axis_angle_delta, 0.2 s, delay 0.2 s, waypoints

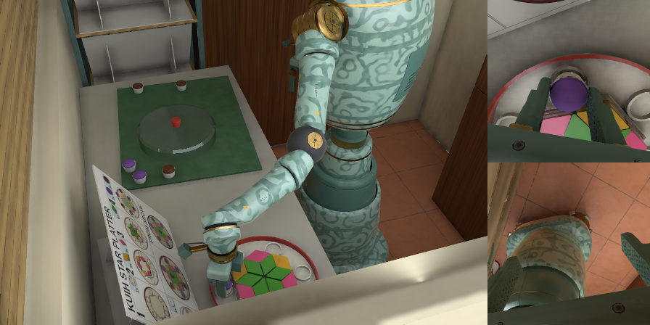R 294 -175 -7, 0 1 -100, 0 -100 -1, 110. L -18 764 36, 0 -1 -100, 40 -92 1, 39. Base. Camera -429 1288 1034, 41 -61 -67, -83 -56 0

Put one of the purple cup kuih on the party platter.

right position: 0.0 0.0 0.1; rotation: -0.94 0.30 0.17 0.8
left position: -0.1 0.0 -0.6; rotation: 0.96 0.29 0.02 0.1; gripper: 3.6
base: 0.0 0.0 0.0
